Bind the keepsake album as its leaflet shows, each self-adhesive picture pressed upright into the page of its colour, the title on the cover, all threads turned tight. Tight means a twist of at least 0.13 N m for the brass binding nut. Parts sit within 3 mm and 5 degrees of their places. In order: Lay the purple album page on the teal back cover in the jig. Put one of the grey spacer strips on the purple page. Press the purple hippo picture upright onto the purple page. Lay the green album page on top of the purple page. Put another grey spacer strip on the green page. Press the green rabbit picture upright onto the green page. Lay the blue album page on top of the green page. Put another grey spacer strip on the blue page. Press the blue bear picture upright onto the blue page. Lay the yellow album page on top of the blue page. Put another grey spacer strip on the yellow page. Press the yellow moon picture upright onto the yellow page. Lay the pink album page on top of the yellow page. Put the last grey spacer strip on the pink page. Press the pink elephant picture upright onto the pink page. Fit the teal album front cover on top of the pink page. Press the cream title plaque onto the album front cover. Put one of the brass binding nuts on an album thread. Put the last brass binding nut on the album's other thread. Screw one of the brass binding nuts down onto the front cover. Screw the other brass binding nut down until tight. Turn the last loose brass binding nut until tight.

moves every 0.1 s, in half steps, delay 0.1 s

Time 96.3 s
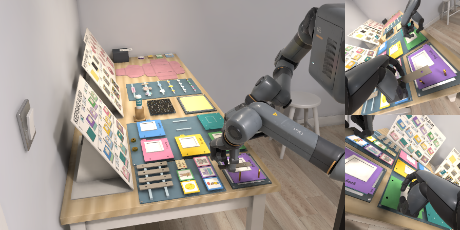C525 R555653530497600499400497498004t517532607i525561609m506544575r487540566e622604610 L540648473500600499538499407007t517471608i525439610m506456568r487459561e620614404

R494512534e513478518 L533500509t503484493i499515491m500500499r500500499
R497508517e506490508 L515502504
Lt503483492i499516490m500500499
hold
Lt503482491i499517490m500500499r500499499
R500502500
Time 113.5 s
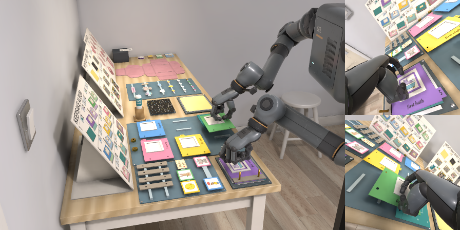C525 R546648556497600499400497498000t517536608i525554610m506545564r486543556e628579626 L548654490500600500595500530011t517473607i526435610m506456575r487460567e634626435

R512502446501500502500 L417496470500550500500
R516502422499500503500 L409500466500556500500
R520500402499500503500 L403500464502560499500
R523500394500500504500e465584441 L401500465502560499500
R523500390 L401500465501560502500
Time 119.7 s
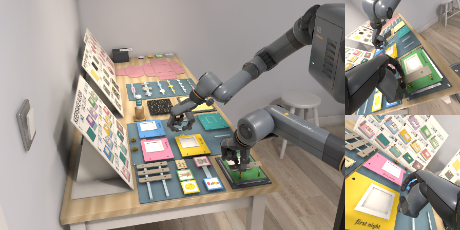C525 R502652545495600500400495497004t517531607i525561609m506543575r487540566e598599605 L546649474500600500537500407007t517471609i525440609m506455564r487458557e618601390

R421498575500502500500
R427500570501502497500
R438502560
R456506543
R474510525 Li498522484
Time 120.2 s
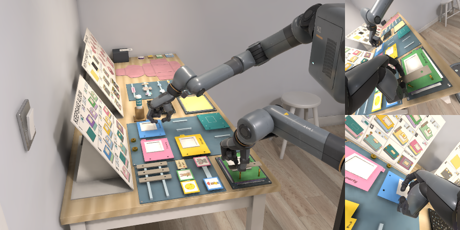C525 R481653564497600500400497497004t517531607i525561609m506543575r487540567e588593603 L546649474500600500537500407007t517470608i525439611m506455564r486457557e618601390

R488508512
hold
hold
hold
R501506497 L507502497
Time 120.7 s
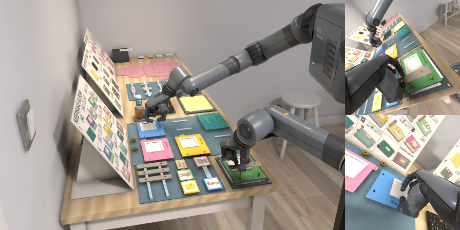C525 R477654567496600500400496498004t517531607i525561609m506543575r487540566e587593602 L546649474501600500537500407007t517470608i525439611m506455564r486457557e618601390

R500512496 L514504491503498501500
R500516496 L515506490504498503500
R499518498e496500495 L515508490504500503500
R500518500 L511508495
R500514500 L505508497502500499500
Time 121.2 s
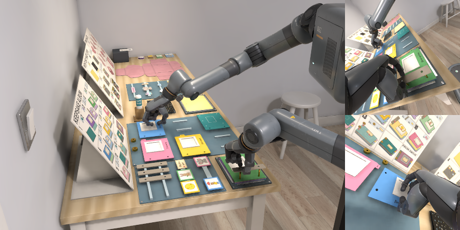C525 R477658567497600500400497497004t517531607i525561609m506543575r487540567e586594601 L550650472499600502538502408007t517470608i525439611m506455564r486457557e623600389

R500512500 L502508499
R500508500 L502508499
L502510499
L502512499
Rt501500501 L500508500
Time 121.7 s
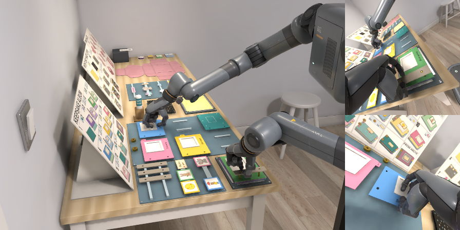C525 R477660567496600500400496498004t517532607i525561609m506543575r487540566e586594600 L550653472499600503538503408007t517470608i525439611m506455564r486457557e624600389

hold
Rt501500501
Rt500500501
Rt500502501i500497500 L500502500
Rt500504500i500495500 L500506500
Ri500495500 L500514500
Rt500503500i500495500 L500518500
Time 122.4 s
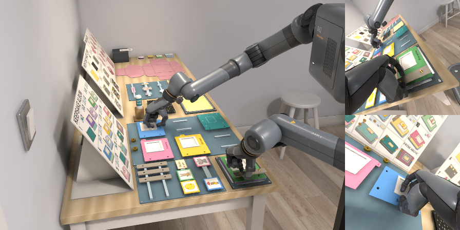C525 R477660567496600500400496498000t518535607i525557609m506543575r487540566e586594600 L550655472500600503538503408007t517470608i525439611m506455564r486457557e624600389

Rt500503500i500495500 L500518500
Ri500499500 L498514501
R500500500t501502498i500496497 L500510500t503482491i498518489
R500492500m500500498r500500499 L500506500t501493498i499507497
R502478499t500503498i499495497r500500498 Lt500501500i500499500
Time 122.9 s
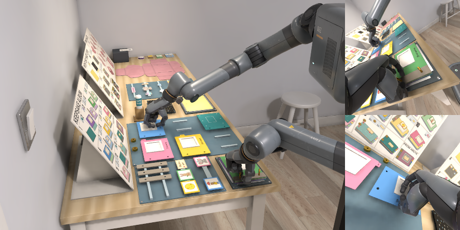C525 R477660566497600500400497498000t518536607i525555609m506543575r487540566e586594600 L550658472499600503538503408007t517470608i525439611m506455564r486457557e625601390

R509458491t500505499m500500498 Lt500501500i500498500
R520446482t501505498i500494497m500500498r500501498 L500498500t500502500i500497500
R537454465t501506498r500501498 L500488500t500503500i500497500
R552472451 L500476500t500505500i500495500m500501503r500501503
R564486439497500499500t501507497i499493496m500500498r500500499 L500464500t500502500i500497499m500501507r500501505
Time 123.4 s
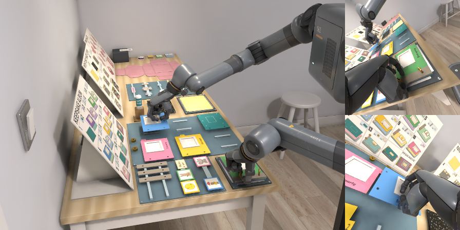C525 R484649561496600500400496498000t517536608i525554609m506543572r487541563e589592604 L550657472499600503538503408011t517473608i525436610m506455564r486457557e625601390

R569496434 L498460501500498500500m500501507r500501505
R566500438t501509496i499491495r500500499e522512505 L492472502500490500500i500500499m500500506r500501505
R557500447499498498500 L481490502500482500500t500502499i500498499m500500504r500501505
R540500463t502510495i499490494r500500499 L467498505500468500500t501508500i501492499m500500503r500501504
R524502475 L452500507500454500500t500513502i501487502m500500502
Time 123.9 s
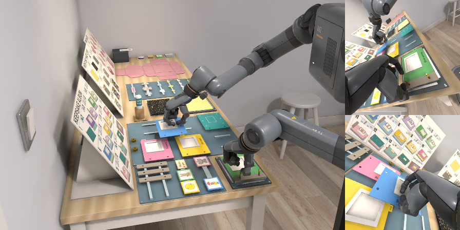C525 R501648545497600499400497497000t517536608i525554610m506543570r487541562e596596606 L546650473499600503551503414017t517477608i526431609m506456574r487459566e624602391

R510502489499500498500t502512494i499489493m500501499r500500499 L443500510497442499500t500512504i501488504
L436500510497436499500t500507503
Rt502513493i499488492m500500499 L434500509498432501500
L434500509498432501500
Rt503514492i499486491m500500499r500501499 L434500509498432501500
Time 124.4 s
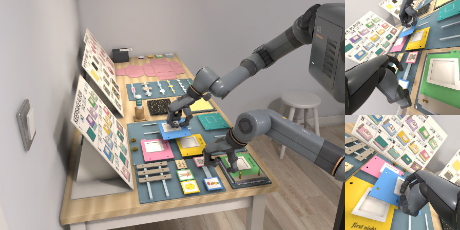C525 R503648543497600498400497497000t517536608i525554610m506544569r487541561e596597606 L531650474500600502587501451034t517488611i527419613m506456575r487460566e623615405

L432500510498432501500
L432500510497432499500
Rt503516491i499485489m500500499r500500499 L434502511497434499500
L443510510498442501500
R500498500 L452518507496452502500
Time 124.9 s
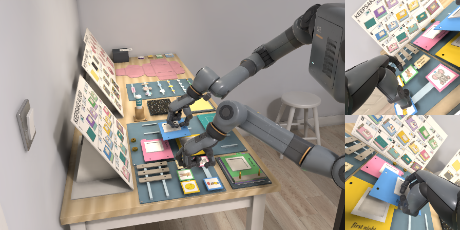C525 R503648543498600498400497497000t517536608i525554610m506544568r487542560e596597606 L513651477501600501599499511034t517488612i527419613m506456575r487460566e612624429

Rt503517490i499484488m500500499r500500499 L467520505498466501500e465498534
L479516503498480501500e475496512
Rt504518489i499483487m500500499 L491510500498490501500e487496502
hold
Rt504520488i499482486m500500499r500500499
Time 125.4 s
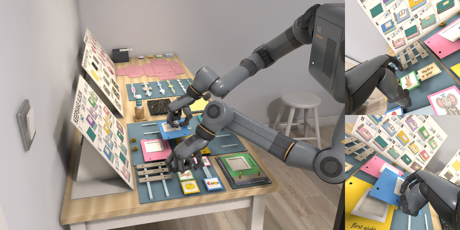C525 R502648543497600498400497497000t517536608i525554610m506544566r487542559e596597606 L507655478500600500594500534034t517488612i527419613m506456575r487460566e604624437

hold
Ri499481485
Rt504521487i498480485m500501499r500501499 L500506500
L500512500
Rt504522486i498479484 L500516500
L500518500
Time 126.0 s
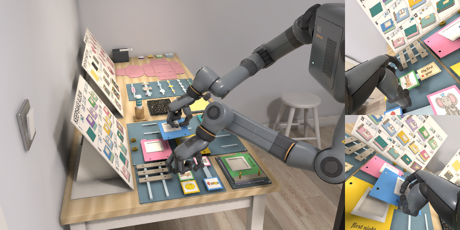C525 R503648543498600498400497497000t517536608i525554610m506545565r486543557e596597606 L507656478500600500594500533034t517488612i527419613m506456575r487460566e605624437

Rt505523485i499479482m500500499 L500516500
L500514500
L500510500
L500506500
L500502500
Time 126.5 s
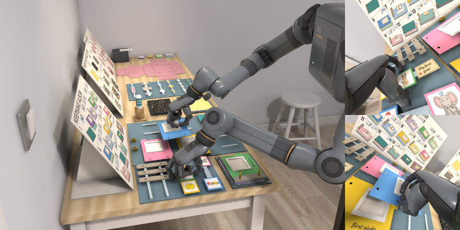C525 R503648543498600498400497497000t517536608i525554610m506545564r486543557e596597606 L506660478500600500594500533034t517488612i527419613m506456575r487460566e605624437

hold
Lt500497496i500503496
Lt500495496i499505496
Lt500495497i499505497
Lt500496499i500504499
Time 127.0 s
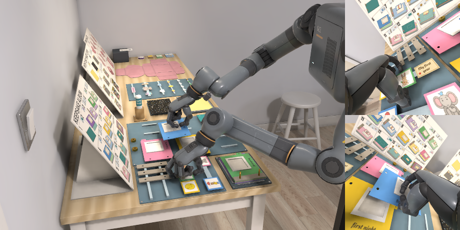C525 R503648543498600498400497497000t517536608i525554610m506545564r486543557e596597606 L506660478500600500594500533030t517486609i527422610m506456575r487460566e605624437

Lt500498500i500501500
Lt501496499i500503499m500500499r500500499
Lt501495499i500504499m500500498r500500498
L499490498m500500497r500500497
L502478499
L512462503t500495499i500504499m500500498
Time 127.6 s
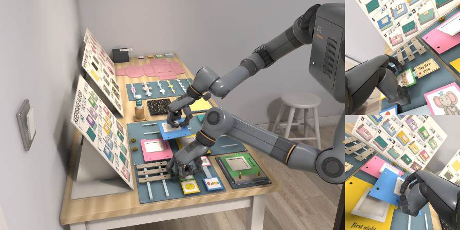C525 R503648543498600498400497497000t517536608i525554610m506545564r486543557e596597606 L506659478500600500594500533025t517483608i527425609m506456572r487460564e605624437

L528454509i499505499m500500498r500500498
L552464515t500494499i499506498m500500498r500499498
L573480523t501493499i500507498m500500497r500499498
L589492529r500499498e555510494
L596498530t501492499i499508498m500500497r500500498e563508492
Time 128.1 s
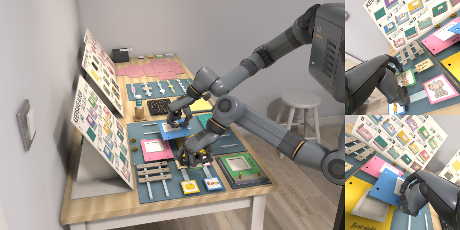C525 R502648543498600498400498497000t517536608i525554610m506545564r486543557e596597606 L517651481500600500594500533025t517482608i527425609m506456569r487459561e611625437

L600504530t501491498i499509497r500500498e568506494
L600510530502500499500m500499498r500499498e568504494
L591520528m500499498r500499498e562500491
L578528525t502491498m500499498r500499498e553496490
L555526518m500500498
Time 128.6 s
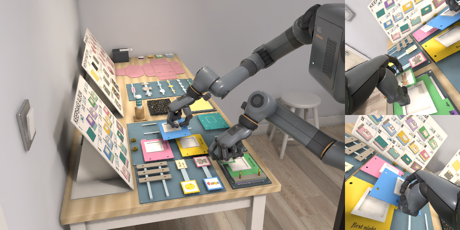C525 R503648543498600498400497497000t517536608i525554610m506545564r486543557e596597606 L545653490499600500594501533025t516482608i527425609m506455565r487458558e632626434

L533520509
L515512504i499508497m500500499r500500499
Lt501492498
hold
hold
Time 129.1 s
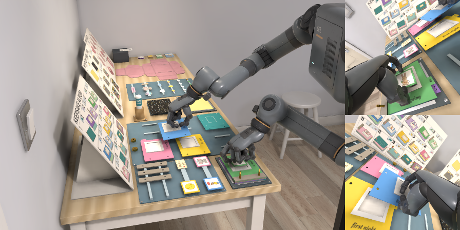C525 R502648543498600498400497497000t517536608i525554610m506545564r486543557e596597606 L551657492500600500594500533026t517482608i527425609m506455563r486457556e635626434

L501502497505498502500
L502504495510498502500
L504506494510498502500
L501504497507500501500
L502504499
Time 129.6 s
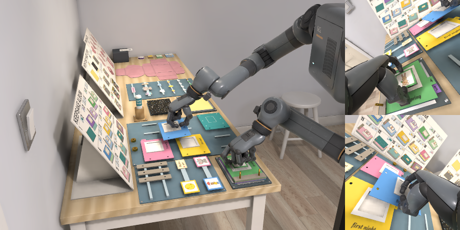C525 R503648543498600498400497497000t517536608i525554610m506545564r486543557e596597606 L552658491498600506594499535026t516482608i527425609m506455563r486457556e637625432

L500502500500500500500t501494499i499506499
Lt501498500i500502500
Lt500501500i500499500
Lt500502500i500498500
Lt500503500i500497500
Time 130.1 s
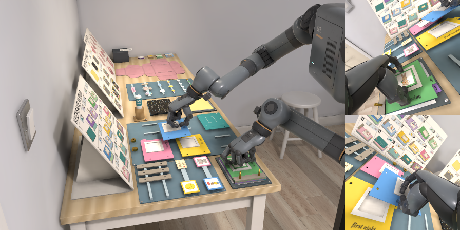C525 R503648543497600498400497497000t517536608i525554610m506545564r486543557e596597606 L552658491498600507594499534027t517483608i527425609m506455563r486457556e638625432

Lm500501504r500501504
Li500498500m500500506r500501505
Lm500501505r500501505
Lt501498500i500503500m500500508r500501507
Lt500492500i499509500r500501506
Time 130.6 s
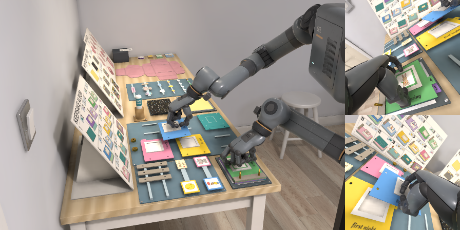C525 R503648543498600498400497497000t517536608i525554610m506545564r486543557e596597606 L552658491498600507594499534030t517485608i527422609m506456569r487459562e638625432

Lt500488500i499512500
Lt500497499i500502499m500500501r500500501
Lt501491497i499507496m500500498r500500498
Lt501502500i500503500m500500501r500501500
Lt500500501m500500501r500500501
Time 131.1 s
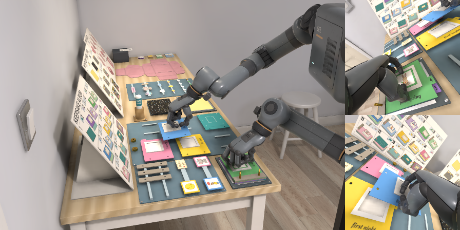C525 R503648543498600498400497497000t517536608i525554610m506545564r486543557e596597606 L552658491498600507594499534013t517474607i526433607m506456574r487459566e638625432

Lt500500501r500500501
Li500501500
Lt500491497i499509496m500500498r500500498
Lt500498500i500501500m500501500r500501500
Li500498501m500500501r500500501
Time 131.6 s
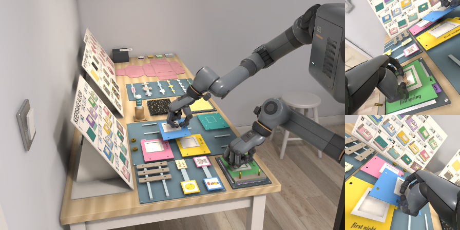C525 R503648543498600498400497497000t517536608i525554610m506545564r486543557e596597606 L552658491498600507594499534006t517470607i525439607m506456574r487460566e638625432

Lt500503501m500500501r500500501
hold
Li500499500
hold
L500504500493500499500
L498508501486502498500
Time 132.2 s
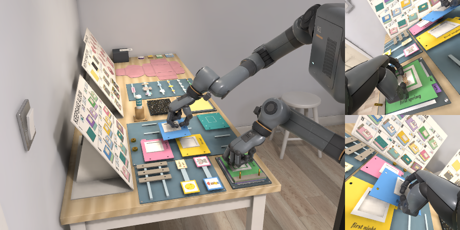C525 R503648543497600498400497497000t517536608i525554610m506545564r486543557e596597606 L552658491499600506594499534010t517473608i526435609m506456575r487460567e638625432

L498508501490502498500
L500510500
L500510500499500498500
L500508500
L500498500i500500501
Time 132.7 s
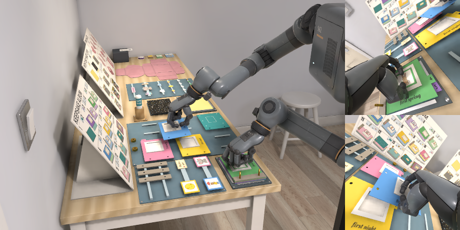C525 R503648543497600498400497497000t517536608i525554610m506545564r486543557e596597606 L551659491499600500594500534010t518472607i526435608m506456575r487460567e636626433

L497488499499502498500t499500501
L488472497500508500500
L475464494500514500500
L453476489500526500500e458498476
L431490486500538500500t500501500i500499500
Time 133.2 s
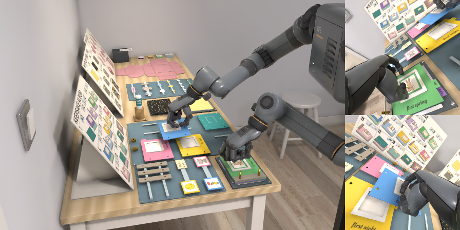C525 R503648543497600498400497497000t517536608i525554610m506545564r486543557e596597606 L548653490500600500597500526010t517472608i526435609m506456575r487460567e633626433

L414498481500550500500t501501500
R502500499 L402500480500556500500
R510500493 L399500477502558499500
R520500482 L397500478503558501500
R540502463499500503500 L397500478503558501500
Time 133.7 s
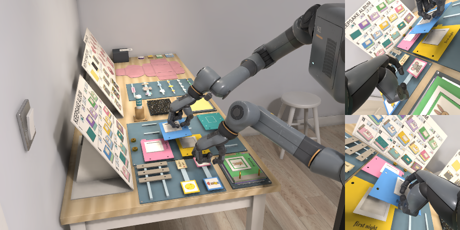C525 R504648542497600498400497497000t517536608i525554610m506545564r486543557e597597606 L523653485501600499597499477011t518473608i526434609m506456575r487460567e615622422

R559500448 L397500478501560502500
R574500436501500502500 L398498475501560502500
R582500430499500503500e520526486 L398498475503558501500
R586502428499500503500 L396500476502556499500
R585502427499498503500 L399500477502556499500
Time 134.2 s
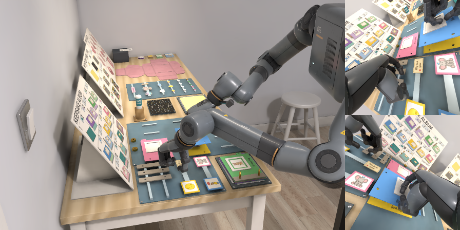C525 R522648527494600498400494498000t517536608i525554610m506545564r486543557e602603603 L495653479500600499571499429012t518473608i526434609m506456575r487460567e589609413

R585502427499498503500 L409500481503550501500
R585502427501500502500e514532465 L424502485503542501500
R587500426501500502500e512532459 L448506489501530502500
R585500427499500503500e513534456 L470508492499518503500
R579500434499500503500e513532456 L488508494
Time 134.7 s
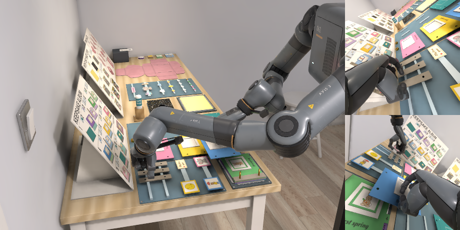C525 R545648507492600497400492497000t517536608i525554610m506545564r486543557e607612594 L475654476500600500539500408012t518473608i526434609m506456575r487460567e566594424

R567500442499498503500e512526459 L496502497500502500500
R548502457e508518470
R528500476500500500500
R513500490
hold
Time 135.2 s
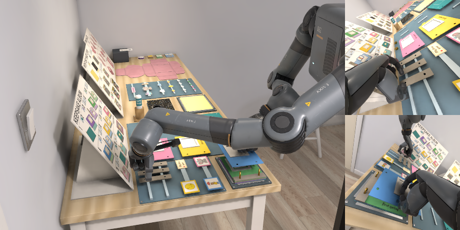C525 R559648495490599497401490497000t517536608i525554610m506545564r486543557e609619585 L474654475500600500537500407012t518473608i526434609m506456575r487460567e564593427

hold
hold
R501502493 L500504500
R503504483 L503510501
R504506480500498500500 L503514501
R502508481 L502516499
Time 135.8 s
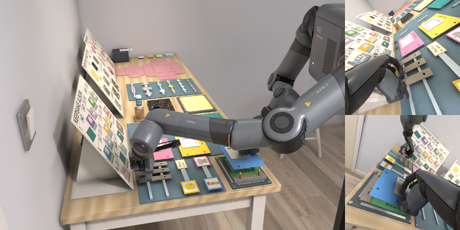C525 R559649493490599497401490497000t517536608i525554610m506545564r486543557e609619583 L475656475500600500537500407012t518473608i526434609m506456575r487460567e565593427

R502508486 L500514500
R501506493t506523485i499478481r500500499 L500512500
R501506497 L500508500
R502510499 L500506500
R500512500
